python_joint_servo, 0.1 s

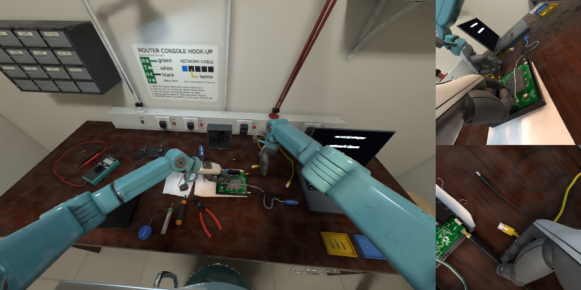R joints 72 4 -61 20 59 -86 14, 532 -185 769, -76 1 -66, 66 -1 -76, 0, tips 15 39 124, 17 54 125, 7 45 63. L joints 44 26 -57 87 67 -49 -34, 483 36 764, 4 -14 -99, -32 94 -15, 0, tips 33 -78 95, 29 -110 121, 5 -40 64. Torso joints 288. Base. Head 3 47. Camera 155 5 1343, 68 4 -73, 6 -100 0
right.servo_j([1.260, 0.077, -1.065, 0.347, 1.037, -1.500, 0.236])
right.gripper.move(0.000)
right.move_thumb(0.015, 0.039, 0.124)
right.move_index(0.017, 0.054, 0.125)
right.move_middle(0.007, 0.045, 0.063)
left.servo_j([0.772, 0.460, -0.994, 1.511, 1.176, -0.847, -0.595])
left.gripper.move(0.000)
left.move_thumb(0.033, -0.078, 0.095)
left.move_index(0.029, -0.110, 0.121)
left.move_middle(0.005, -0.040, 0.064)
torso.move(0.288)
base.move(0.000, 0.000, 0.000)
head.move(0.060, 0.815)

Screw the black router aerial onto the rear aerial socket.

right.servo_j([1.259, 0.081, -1.065, 0.358, 1.037, -1.504, 0.242])
right.move_thumb(0.017, 0.048, 0.121)
right.move_index(0.019, 0.044, 0.122)
right.move_middle(0.007, 0.045, 0.062)
left.servo_j([0.774, 0.457, -0.998, 1.507, 1.167, -0.851, -0.589])
left.move_thumb(0.033, -0.078, 0.094)
left.move_index(0.029, -0.109, 0.122)
head.move(0.058, 0.815)
